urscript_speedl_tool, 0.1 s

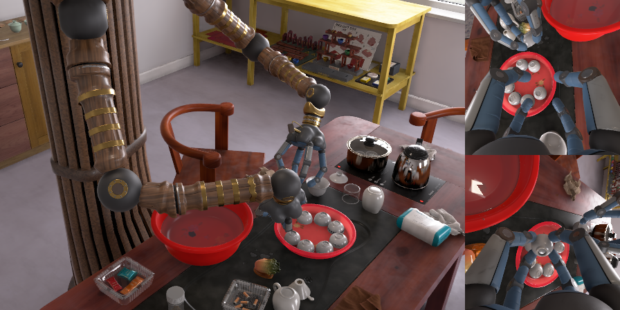R 162 979 1280, 6 77 63, 96 -22 18, 42, tips 0 -30 179, 30 0 179, 0 31 179, -31 0 179. L 227 958 1424, -24 79 -57, -96 -26 6, 72, tips 0 46 179, 45 0 179, 0 -46 178, -46 0 179. Base. Camera 1108, 1 52 85, 100 -2 0

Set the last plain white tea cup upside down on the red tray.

speedl(in_tool([0.002, 0.072, 0.099, 0.34, -0.58, -0.07]), a=5) # right
rq_move(220) # right
set_thumb([0.000, 0.000, 0.000]) # right
set_index([0.000, 0.000, 0.000]) # right
set_middle([0.000, 0.000, 0.000]) # right
set_ring([0.000, 0.000, 0.000]) # right
speedl(in_tool([-0.126, -0.102, -0.038, 0.28, -0.61, -0.05]), a=5) # left
rq_move(161) # left
set_thumb([0.000, 0.000, 0.000]) # left
set_index([0.000, 0.000, 0.000]) # left
set_middle([0.000, 0.000, 0.000]) # left
set_ring([0.000, 0.000, 0.000]) # left
set_base([0.000, 0.000, 0.00])
